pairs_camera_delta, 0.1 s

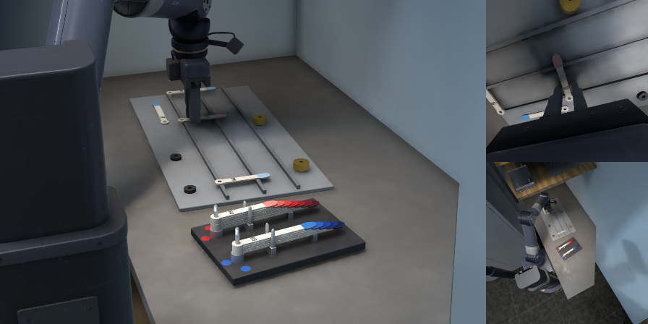R -96 -92 1565, 1 90 43, 28 41 -87, 21. Base. Camera 1402, -1 -90 -43

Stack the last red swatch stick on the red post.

position x=-1 y=+0 z=+1 grip=-21 | base forward=+0 left=+0 turn_left=+0.0
